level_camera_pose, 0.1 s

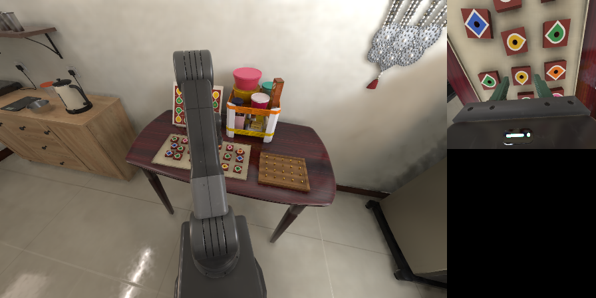R -50 692 658, -1 100 0, 29 0 96, 54. Base. Camera 734, 0 71 70, 100 0 0
R488673414499600500529500596054 B500500500

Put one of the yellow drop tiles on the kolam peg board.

R488675414
